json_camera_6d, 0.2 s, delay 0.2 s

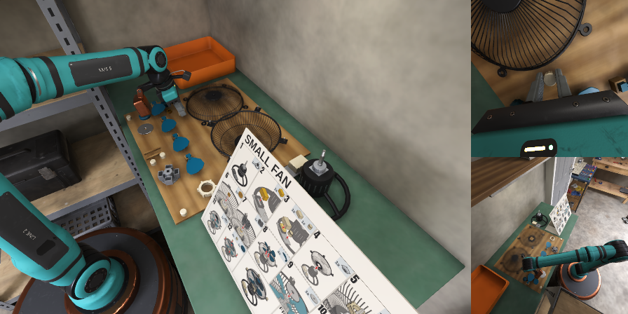R -206 -179 983, 29 58 76, 29 71 -65, 24. Base. Camera 637, -5 -67 -74
{"arm": {"position": [-0.206, -0.179, 0.983], "rotation": [0.912, -0.409, -0.038, 0.290, 0.707, -0.645], "gripper": 0.024}, "base": [0.000, 0.000, 0.000]}

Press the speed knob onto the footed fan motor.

{"arm": {"position": [-0.160, -0.166, 0.905], "rotation": [0.953, -0.258, -0.161, 0.088, 0.741, -0.665], "gripper": 0.000}, "base": [0.000, 0.000, 0.000]}
